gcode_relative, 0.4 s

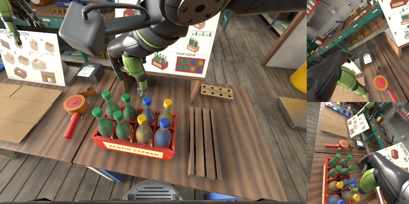R 320 56 388, 0 2 -100, 71 71 1, 40, tips 15 9 125, 15 85 126, 6 44 75, -10 40 66, -21 39 59. L 521 388 416, 0 -1 -100, -100 -1 0, 96, tips 15 12 123, 21 -106 124, 4 -106 125, -13 -107 122, -28 -104 102. Base. Head 0 52. Camera 99 2 599, 62 0 -79, 0 -100 0

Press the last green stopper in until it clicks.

T1 G91 G1 X-2.5 Y-18.2 Z11.3 A0.0 B0.0 C0.0 S39.5
